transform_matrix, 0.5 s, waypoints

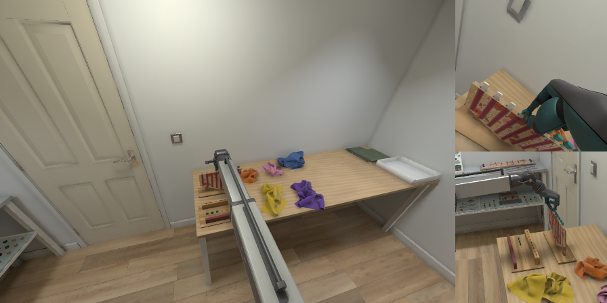R 905 23 1027, 7 -1 -100, 100 -2 7, 0, tips 16 42 122, 16 59 122, 7 33 71, -7 29 64, -17 31 57. Base. Camera 42 150 1694, 83 -20 -51, -23 -97 0
matrix: 0.018 0.997 0.075 0.905 1.000 -0.018 -0.006 0.023 -0.004 0.075 -0.997 1.027; gripper: 0.000; thumb: 0.016 0.042 0.122; index: 0.016 0.059 0.122; middle: 0.007 0.033 0.071; ring: -0.007 0.029 0.064; little: -0.017 0.031 0.057
base: 0.000 0.000 0.000

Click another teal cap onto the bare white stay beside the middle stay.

matrix: 0.019 0.997 0.075 0.904 1.000 -0.018 -0.006 0.023 -0.004 0.075 -0.997 1.014; thumb: 0.022 0.080 0.100; index: 0.023 0.024 0.104; middle: 0.007 0.032 0.071; ring: -0.008 0.029 0.063; little: -0.016 0.031 0.058
